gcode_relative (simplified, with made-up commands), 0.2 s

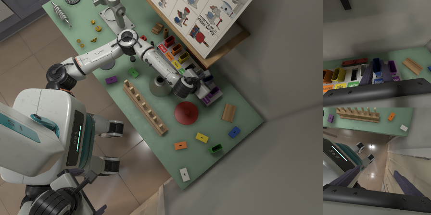R 250 -170 328, 0 0 -100, 64 -77 0, 128. L 675 323 124, 52 45 -72, 66 -75 0, 26. Camera 474 -51 1063, -1 23 -97, 100 6 0

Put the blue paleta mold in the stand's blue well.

T2 G91 G1 X0.0 Y0.0 Z-7.0 A0.0 B0.0 C0.0 S20.9
